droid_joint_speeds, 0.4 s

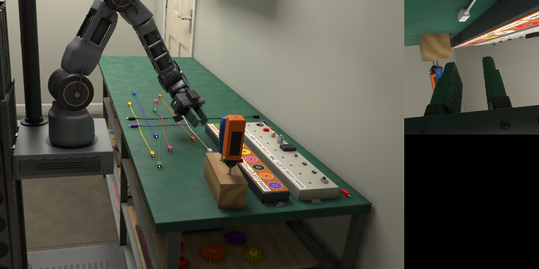R joints -15 20 130 -82 58 -36, 460 -56 91, 38 -76 -52, 89 45 -1, 28. Torso joints 418. Base. Camera 41 -1372 576, 29 89 -36, 96 -28 8

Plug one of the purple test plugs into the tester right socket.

[-0.06, 0.16, -0.29, -0.91, -0.55, -0.08, 0.70, 0.000, 0.000, 0.000, 0.000]
